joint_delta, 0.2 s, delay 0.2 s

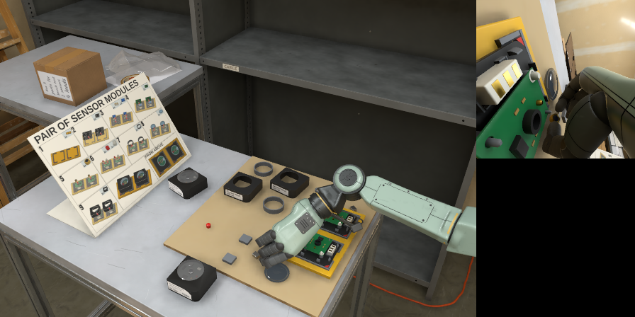R joints 19 5 87 53 -65 -122, 635 -24 18, 68 -7 -73, 19 98 9, 10, tips 22 36 129, 24 77 130, 8 52 90, -14 48 80. Torso joints 832. Base. Camera 416 696 829, 30 -76 -58, -94 -34 -3

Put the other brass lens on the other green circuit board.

R500500500500500500491t500505500i500492500m500500500r500500500
